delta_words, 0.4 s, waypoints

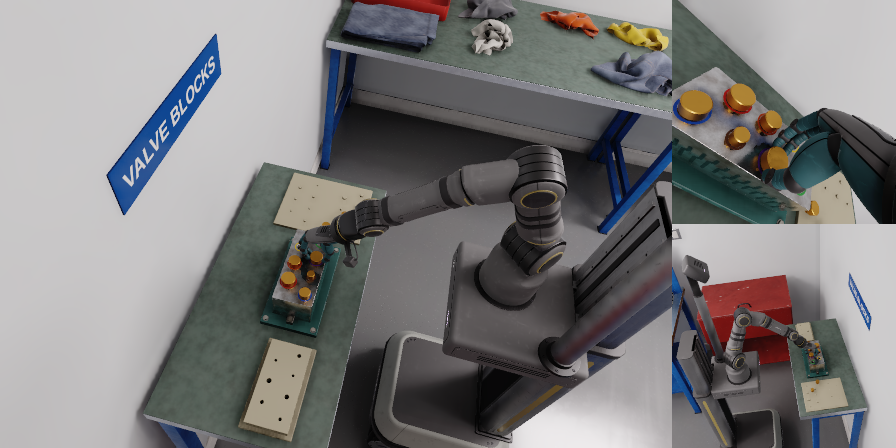R 33 914 620, 0 100 0, -93 0 38, 27, tips 13 19 105, 21 58 106, 5 59 105. Base. Camera 1018, 7 78 62, 100 -9 0

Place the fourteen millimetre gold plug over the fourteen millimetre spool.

R right 0 open 8t500497500i500505500m500504500 B500500500
